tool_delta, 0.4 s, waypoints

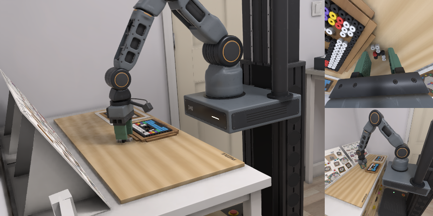R -161 387 1182, 0 100 0, -25 0 -97, 43. Base. Camera 1208, -2 25 97, 100 8 0

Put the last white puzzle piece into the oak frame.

R500500510499500500481
